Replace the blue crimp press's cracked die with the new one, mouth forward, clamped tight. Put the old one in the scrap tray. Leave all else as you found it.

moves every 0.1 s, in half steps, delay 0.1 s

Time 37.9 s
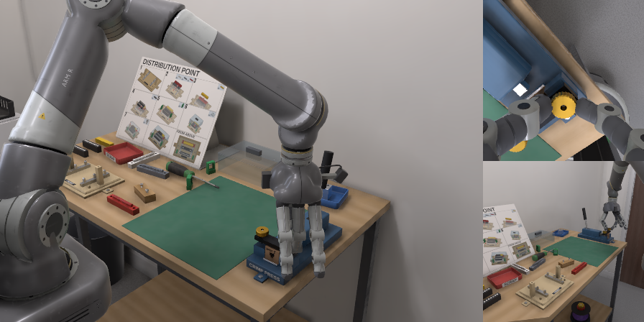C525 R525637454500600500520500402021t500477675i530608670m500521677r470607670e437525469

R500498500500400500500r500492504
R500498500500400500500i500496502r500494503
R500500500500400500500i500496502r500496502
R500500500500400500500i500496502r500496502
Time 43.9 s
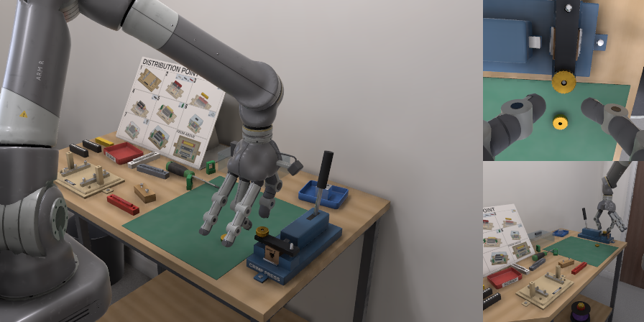C525 R508632468500600500429500429036t500470676i530625657m500528678r470624657e420518464

R515522487500568500500e510540554
R508526494500534500500e511526532
R500522497e509510514
R499512498499500498500e503502503
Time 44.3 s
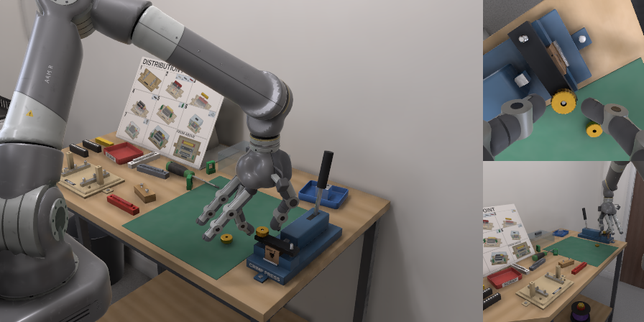C525 R511636466500600500404500472036t500470676i530625657m500528678r470624657e422526476

hold
hold
hold
Rt500507500m500493500
R500500500500498500500t500503499m500494498
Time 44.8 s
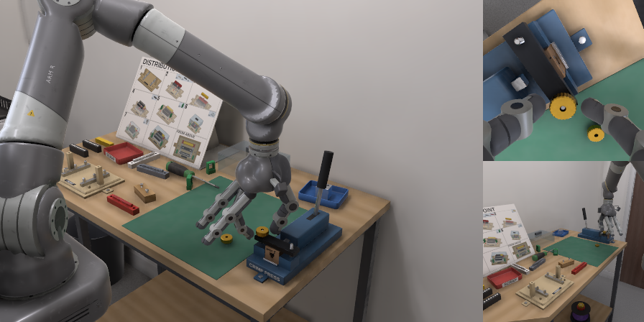C525 R511638466500600500404500472036t500470676i530625657m500528678r470624657e422526476

Rt500516495i500496504m500476491r500495504
Rt500504500i500500499m500496500r500500499
R500500500500498500500t500502500i500500499m500497500r500501500
R500498500500492500500t500517494i500497502m500475490r500498502
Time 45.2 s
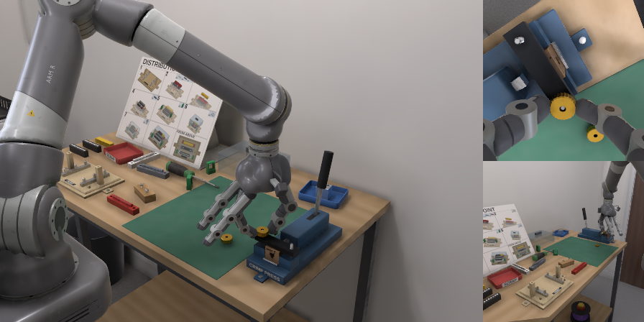C525 R511638466500600500404500472023t500475675i530623659m500521676r470621659e422526476

R500500500500468500500t500531485i500494505m500455473r500495504
R500500500500440500500t500537480m500448465r500492506
R502498499500428500500i500492506m500449466r500492506
R502498499500426500500t500536481i500492506m500448466r500492506
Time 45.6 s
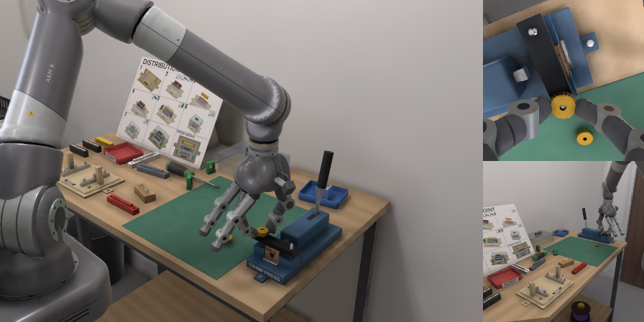C525 R510638466500600500414500449020t500477674i530618662m500520676r470618662e423523472

R500498500500424500500i500492505r500492505
R500498500500424500500i500492505r500492505
R500498500500426500500i500492505r500492505
R500498500502432499500t500528487i500495503m500458477r500495503
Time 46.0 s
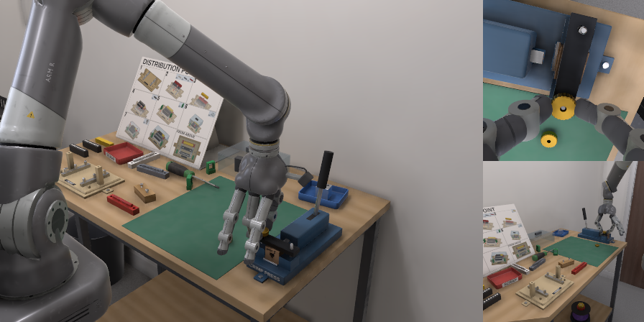C525 R511638466500600500456499410019t500477674i530609668m500520676r470609668e426518462

R500498500502458499500t500510497i500501499m500484495r500501500
R500498500500486500500t500499500i500505497m500500501r500505497
Rt500498500m500501500
R500500500501504502500t500497499m500502499
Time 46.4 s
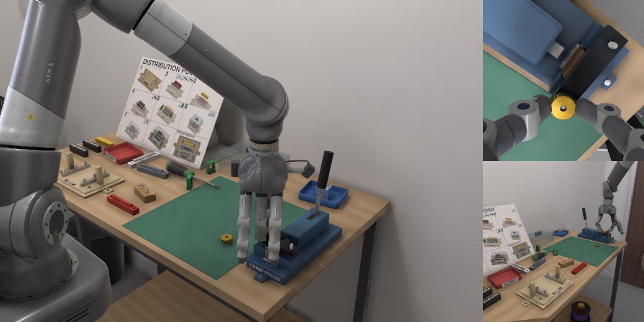C525 R511638466500600500489500401021t500476675i530607669m500521677r470607670e427516457

R500496500501530502500r500501499
R500492500500558500500
R498492501499576498500
R500496500500588500500t500501500
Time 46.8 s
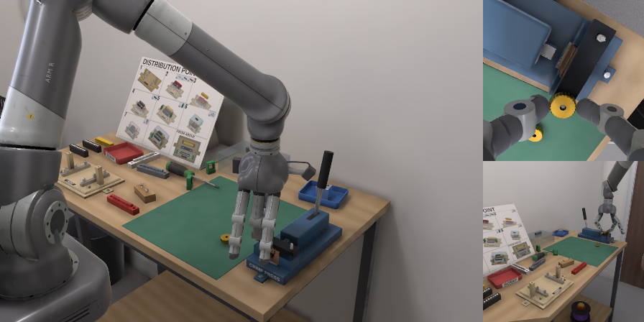C525 R511637466500600500466500406027t500474674i530610668m500523676r470610668e426517460

R500500500500598500500t500500501i500504498m500501501r500504498
R502500499500604500500t500498501i500509494m500503501r500509494
R500500500500606500500i500510492r500510493
R500502500500608500500t500497501i500509493m500503501r500509493
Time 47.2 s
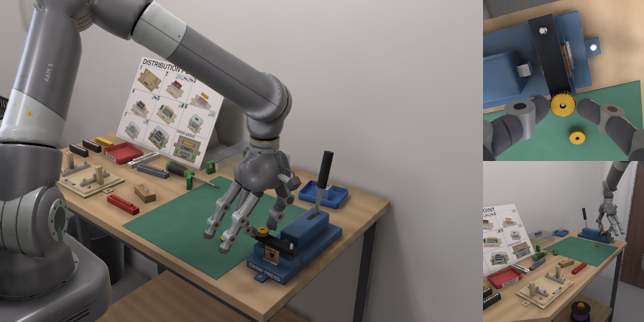C525 R511636466500600500411500454028t500473675i530614665m500524677r470613666e422523472

R500502500500608500500i500507495r500507494
R500500500500600500500t500502501i500505496m500498501r500505496
R500502500500560500500t500503500i500501499m500494499r500502498
Rt500516495i500497502m500475491r500496503e500520518
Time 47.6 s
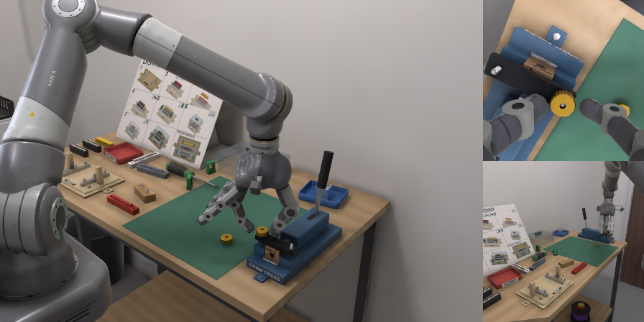C525 R510636466500600500406500534032t500471675i530624658m500527678r470623658e419537488

Rt500504499i500501498m500493498r500501500e502514512
Rt500514495i500499500m500480492r500496504e500514510
Rt500519493i500498502m500473488r500493505
Rt500517494i500495504m500474489r500492506
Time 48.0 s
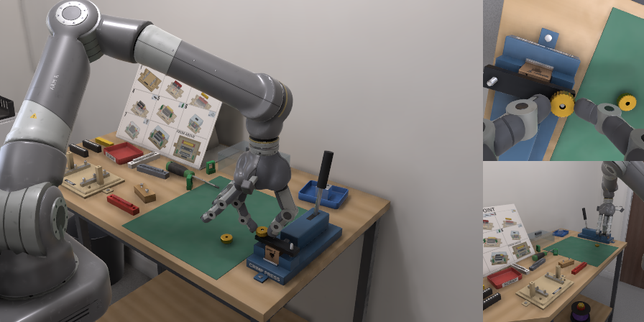C525 R511637466500600500409500541022t500475675i530618663m500521677r470623659e419541491

Ri500495504m500475490r500492506
Rt500514495i500494504m500479492r500492505
R500500500500490500500t500511497i500495504m500483494r500492505
R500500500500452500500t500509497m500485495r500492505
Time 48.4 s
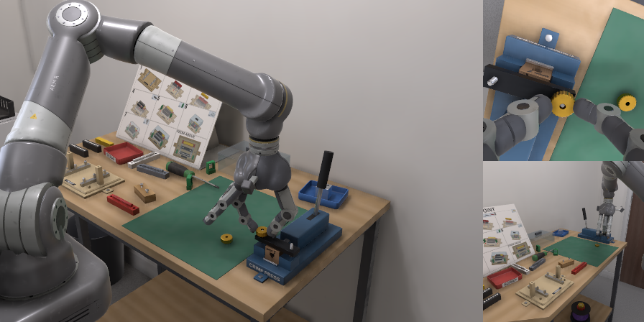C525 R511637466500600500409500541021t500476675i530612667m500520677r470613666e419541491

R500500500500410500500t500508498i500496503m500487496r500492505
R500500500500392500500m500488496r500492505
R500500500500388500500t500507498i500498501m500488496r500492504
R500500500500390500500i500500499m500489496r500493504
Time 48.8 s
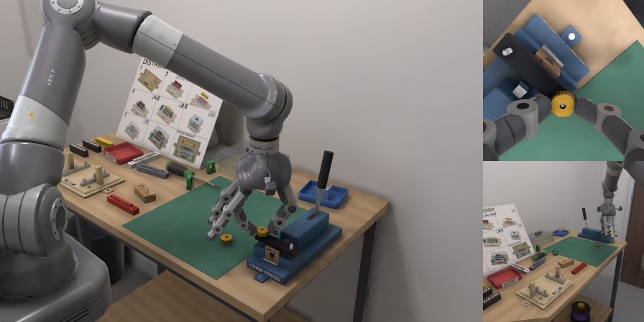C525 R511637466500600500400500494022t500476675i530608670m500521677r470604672e420531482

R500500500500390500500r500494503
R500500500500390500500i500498501m500490497
R500500500500390500500t500506498i500493504
R500500500500390500500i500492504
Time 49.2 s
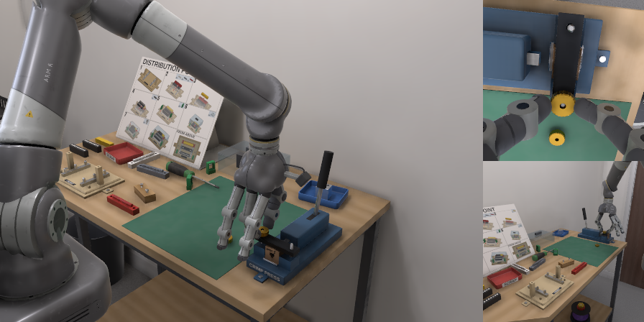C525 R511637466500600500439500420022t500476675i530606670m500521677r470596676e424520466

R500500500500390500500i500495503
R501502502500390500500i500496502
R500502503500390500500i500496502
R498500501500392500500i500498501
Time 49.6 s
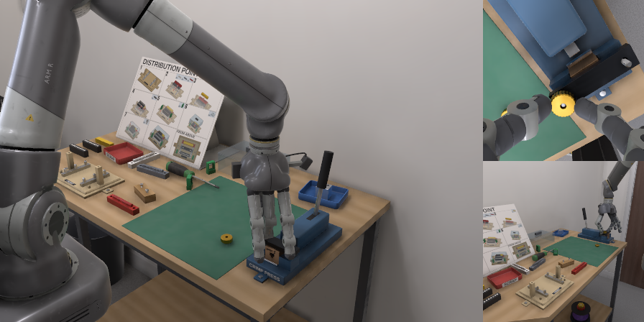C525 R511637466500600500531500405022t500476675i530599675m500521677r470595676e428515454

R498500501500394500500
R498502501501396502500i500499500
R498502501501396502500
R498500501500398500500
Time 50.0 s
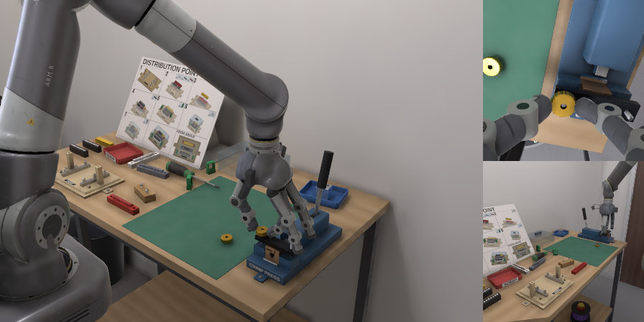C525 R511637466500600500591500459022t500476675i530597676m500522677r470595676e431512446

R498500501500398500500i500499500
R498502501500400500500
R498502501500400500500
R498502501498400501500
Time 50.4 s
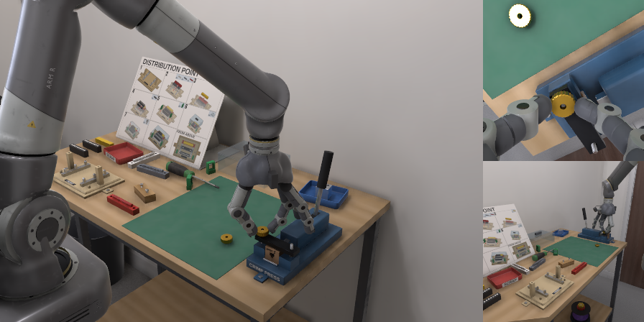C525 R511637466501600500593499537022t500476675i530595676m500521677r470595676e433511442

R500502500498400501500
R500502500501400502500
R499500498501400502500
R497502500500400500500
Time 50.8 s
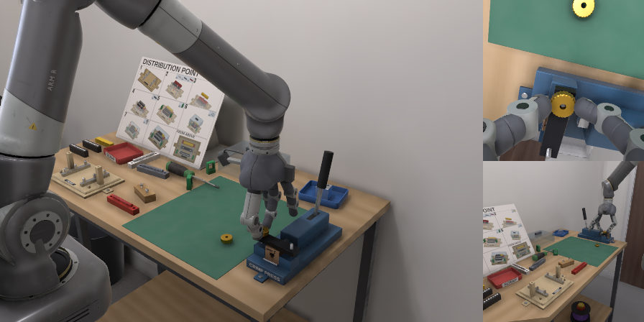C525 R511637466500600500540500592022t500476675i530595676m500521677r470595676e434511439

R498502501500400500500
R500500500500400500500
R500502500500400500500
R499502498500400500500
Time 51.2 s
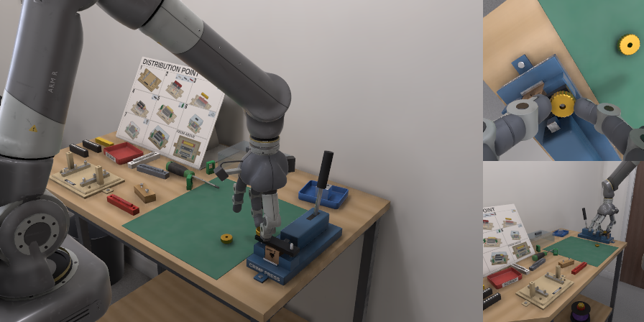C525 R511636466500600500464500593022t500476675i530595676m500521677r470595676e436511436

R499502498500400500500e502500499
R500502500500402500500
R500502500500420500500t500503499m500494498
R500502500500458500500t500501500m500499500
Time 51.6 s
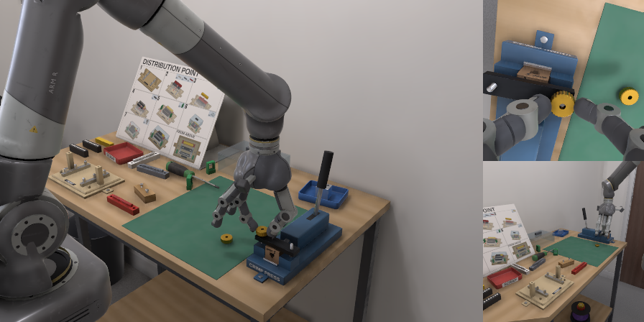C525 R511637466500600500413500550022t500475675i530595676m500521677r470595676e436510435

R500502500500504500500t500499500m500501500
R500502500500552500500t500498500m500503500
R500502500500586500500t500497500m500503500
R500500500500598500500
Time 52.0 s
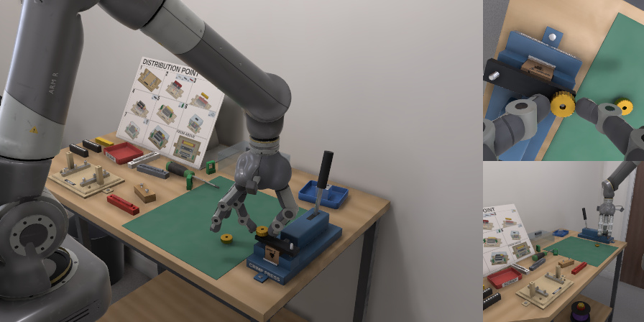C525 R511637466500600500409500540025t500474675i530595676m500523678r470595676e436510435

R500498500500602500500t500498500
R500500500500602500500t500499500i500507497m500502500r500507497
R500500500500600500500i500518490m500502500r500517491
R500500500500600500500t500499500i500520488m500502500r500519489
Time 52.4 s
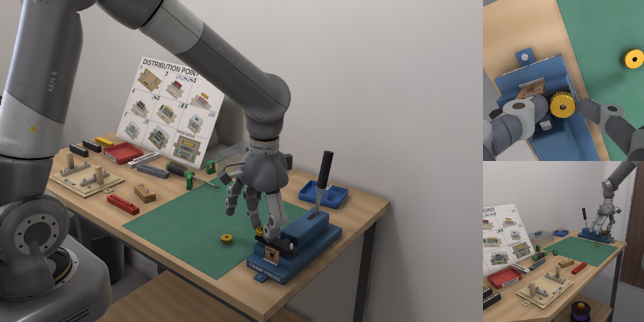C525 R511637466500600500463500593030t500472675i530596676m500525678r470596676e435511436

R500500500500600500500i500518488r500515490
R500500500500600500500i500513490m500501500r500512491
R500500500500600500500i500509493r500511491
R500498500500600500500i500507495e492502519
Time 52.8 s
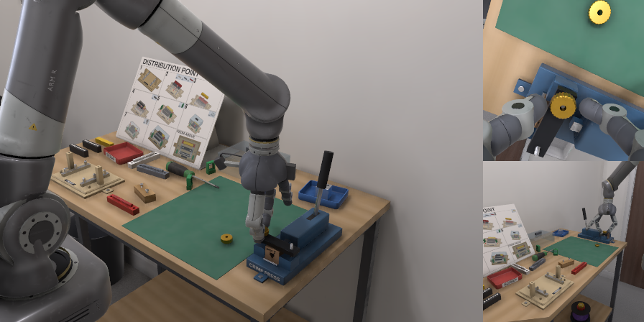C525 R511637466500600500539500592033t500471675i530618662m500527678r470616664e434511439

R500498500500600500500r500505495
R500500500500600500500
R500502497500600500500
R500500500500600500500r500501499
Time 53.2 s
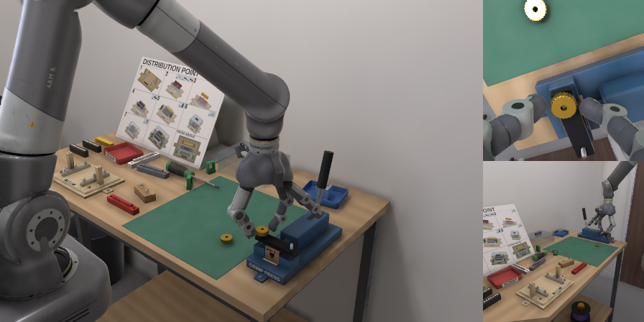C525 R511637466500600500589500546033t500471675i530625657m500527678r470623658e433511442

R498500501500602500500
R498500501500604500500
R500500500500604500500
R500500500500604500500e488508530
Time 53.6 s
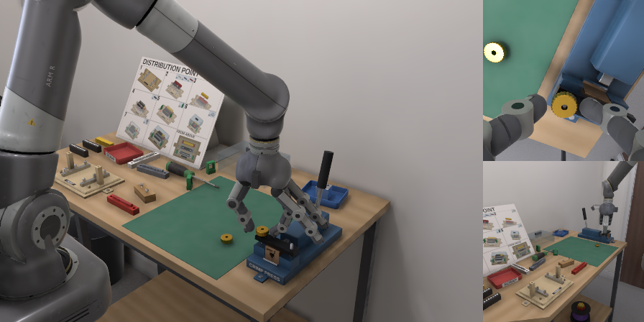C525 R510637466500600500592500460033t500471675i530625657m500527678r470624657e431512446

R500500500500606500500
R500500500500608500500
R500500500500610500500
R500500500500610500500
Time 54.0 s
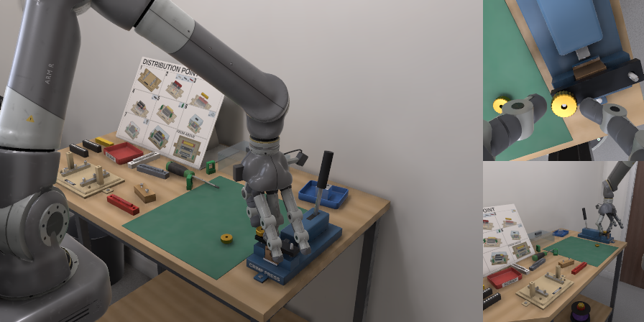C525 R511637466500600500532500405033t500471675i530625657m500527678r470624657e429514453

R500500500499610498500e482524556
R500500500500610500500
R501502502500610500500
R500502500498610501500
